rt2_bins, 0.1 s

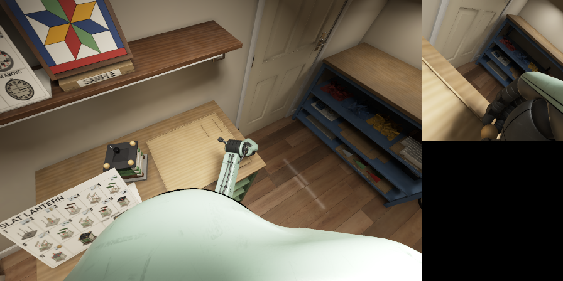R 491 -349 75, 1 0 -100, 38 -92 1, 17, tips 19 37 148, 31 73 150, 8 73 150, -13 49 73. Base. Camera 97 -23 936, 52 -18 -83, -33 -95 0

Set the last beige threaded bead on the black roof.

0 138 140 139 128 129 138 253 128 128 128 128 127 127 128 127 128 128 128 127 128 128 128
